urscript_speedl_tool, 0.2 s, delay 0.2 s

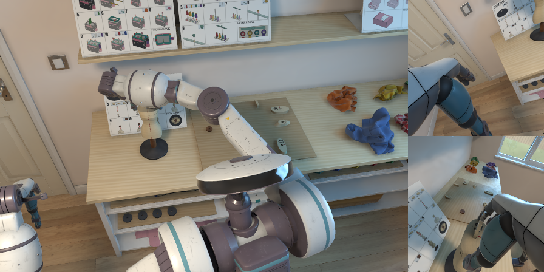R -254 1051 1166, -1 96 29, 100 -1 6, 63, tips 21 4 153, 22 120 155, 9 55 78. L -581 1044 634, 0 100 0, 38 0 -92, 119, tips 22 14 152, 30 -130 154, 6 -130 154. Base. Camera 2150, 1 73 68, 100 -1 0

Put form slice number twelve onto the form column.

speedl(in_tool([-0.040, 0.002, -0.108, 0.00, 0.00, 0.00]), a=5) # right
rq_move(115) # right
set_thumb([-0.001, -0.007, -0.001]) # right
set_index([0.000, 0.010, -0.002]) # right
set_middle([0.000, 0.000, 0.000]) # right
speedl(in_tool([0.000, 0.000, 0.000, 0.00, 0.00, 0.00]), a=5) # left
rq_move(0) # left
set_thumb([0.000, 0.000, 0.000]) # left
set_index([0.000, 0.000, 0.000]) # left
set_middle([0.000, 0.000, 0.000]) # left
set_base([0.000, 0.000, 0.00])
